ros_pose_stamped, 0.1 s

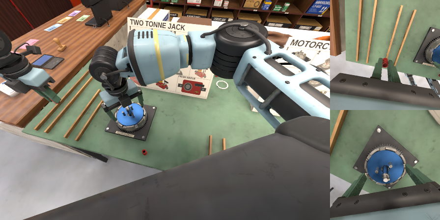R 502 40 76, 0 -1 -100, 33 -94 1, 110. L 585 281 140, 0 1 -100, -50 -86 -1, 15. Base. Camera 203 -21 479, 53 -17 -83, -30 -95 0
right_pose: {position: {x: 0.5024, y: 0.0402, z: 0.0758}, orientation: {x: 0.986, y: 0.166, z: -0.001, w: 0.003}}
right_gripper: {position: 0.1100}
left_pose: {position: {x: 0.5849, y: 0.2808, z: 0.1403}, orientation: {x: -0.966, y: 0.260, z: 0.001, w: 0.003}}
left_gripper: {position: 0.0155}
base: {forward: 0.0000, left: 0.0000, turn_left: 0.000}

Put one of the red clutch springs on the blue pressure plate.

right_pose: {position: {x: 0.4995, y: 0.0228, z: 0.1171}, orientation: {x: 0.989, y: 0.147, z: 0.000, w: 0.005}}
left_pose: {position: {x: 0.5805, y: 0.2603, z: 0.1403}, orientation: {x: -0.965, y: 0.261, z: 0.000, w: 0.003}}
left_gripper: {position: 0.0077}
base: {forward: -0.0001, left: -0.0002, turn_left: 0.000}
